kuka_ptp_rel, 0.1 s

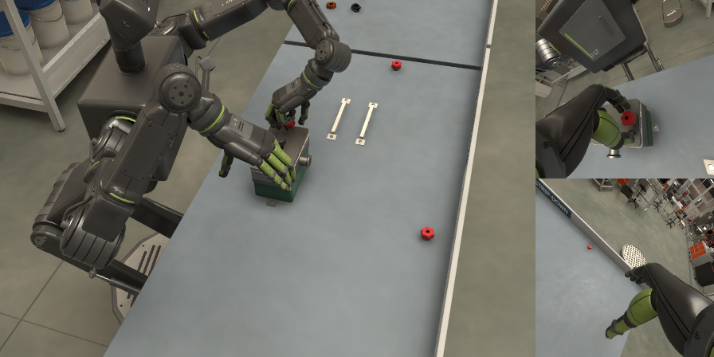R joints 138 69 -84 102 -83 105 -146, 379 -356 355, 0 0 -100, 100 0 0, 96, tips 15 -12 123, 21 106 124, 4 106 125, -13 107 122, -28 104 102. L joints 115 17 -108 84 150 -94 -106, 376 40 140, 0 2 -100, 97 23 1, 41, tips 15 -19 124, 24 -75 126, 6 -75 125, -10 -41 64, -22 -40 57. Torso joints 284. Base. Camera 565 -1064 1092, -16 68 -72, 98 16 -7

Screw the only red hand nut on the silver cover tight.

R: PTP_REL {A1 -0.03, A2 0.11, A3 0.00, A4 0.08, A5 -0.01, A6 -0.04, A7 -0.02}
L: PTP_REL {A1 -1.25, A2 4.11, A3 2.30, A4 3.92, A5 -2.64, A6 6.16, A7 11.10}
L: GRIP(39.8)
